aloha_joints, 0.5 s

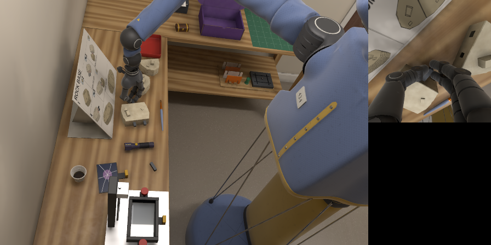R joints 88 59 -120 101 -61 -5 -94, 656 -468 39, -4 0 -100, -71 -70 3, 2, tips 0 -13 177, 15 9 177, -15 13 178. Torso joints 850. Base. Camera 722 578 1290, -20 -58 -79, -98 9 18
[1.531, 1.023, -2.092, 1.755, -1.059, -0.091, -1.641, 0.01, 0.000, -0.013, 0.177, 0.015, 0.009, 0.177, -0.015, 0.013, 0.178, 0.850, 0.000, 0.000, 0.000]

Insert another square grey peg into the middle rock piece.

[1.531, 1.011, -2.089, 1.753, -1.075, -0.082, -1.628, 0.00, 0.000, -0.010, 0.175, 0.015, 0.009, 0.177, -0.015, 0.009, 0.177, 0.850, 0.000, 0.000, -0.001]
